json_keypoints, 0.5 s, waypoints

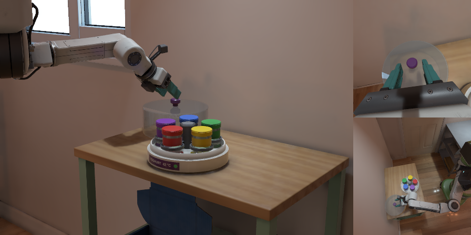R 1024 122 139, 76 -8 -64, -10 -100 1, 52. Camera -212 -854 469, 77 59 -25, 61 -79 0
{"arm": {"points": [932.7, 131.0, 216.3, 1027.8, 157.5, 139.1, 1020.7, 85.9, 139.5]}}

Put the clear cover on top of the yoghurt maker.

{"arm": {"points": [957.4, 130.1, 193.4, 1050.9, 140.6, 116.0, 1046.5, 98.9, 116.3]}}
